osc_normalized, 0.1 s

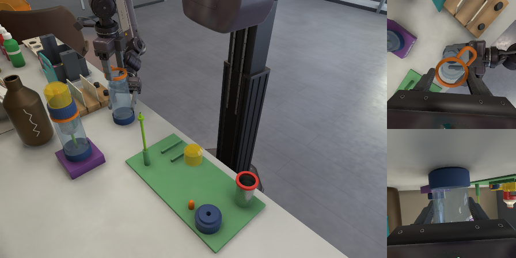R 407 -96 866, 58 74 -34, -79 61 0, 70. L 405 -97 1007, 0 0 -100, -75 -66 0, 73. Base. Camera 668 718 1454, -44 -62 -65, -82 58 1

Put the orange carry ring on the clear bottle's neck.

[0.000, 0.000, 0.000, 0.000, 0.000, 0.000, -0.09, -0.003, -0.006, -0.012, 0.000, 0.001, 0.007, -0.21, 0.000, 0.000, 0.000]
